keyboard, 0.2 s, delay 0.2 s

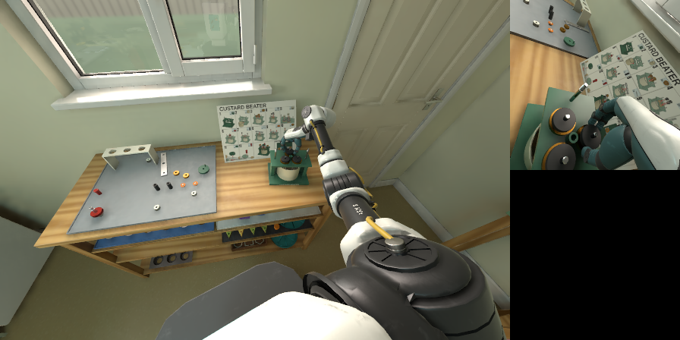R 169 553 623, 2 100 1, -88 2 48, 33, tips 15 22 124, 25 71 126, 6 70 125, -10 43 56, -22 42 51. Base. Head -25 48. Camera 1542, 0 75 67, 100 0 0

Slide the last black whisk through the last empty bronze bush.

> x15 thumb 0 -4 1 index 0 2 1 middle 0 2 0
